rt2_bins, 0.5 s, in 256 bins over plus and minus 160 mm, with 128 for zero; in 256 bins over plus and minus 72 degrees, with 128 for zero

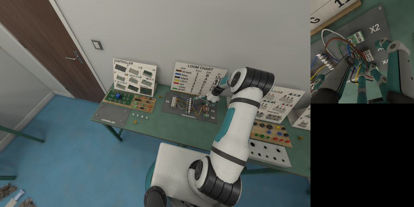R 656 -108 928, -1 0 -100, -98 -17 1, 0, tips 0 -9 147, 59 -19 147, 5 4 144, -6 6 145, -110 -35 131. Base. Camera 12 204 1760, 53 14 -83, 25 -97 0

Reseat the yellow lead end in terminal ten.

0 128 128 130 128 128 128 255 128 128 128 128 128 128 128 128 128 128 128 128 128 128 128 128 128 128
